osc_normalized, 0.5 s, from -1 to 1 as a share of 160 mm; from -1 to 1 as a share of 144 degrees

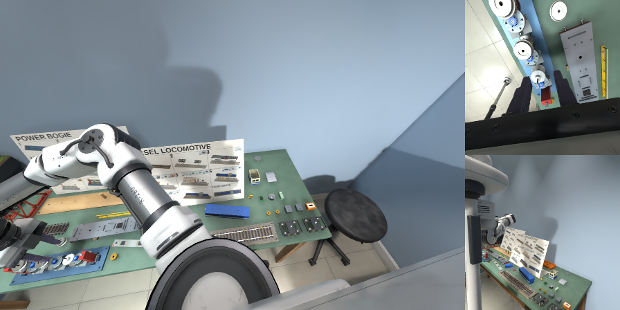R 492 516 113, -1 -6 -100, 98 -20 0, 36. Base. Camera 247 -19 674, 66 -16 -73, -23 -97 0

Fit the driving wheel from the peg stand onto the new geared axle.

[0.332, 0.354, -0.112, 0.016, -0.005, -0.127, 0.34, 0.000, 0.000, 0.000]
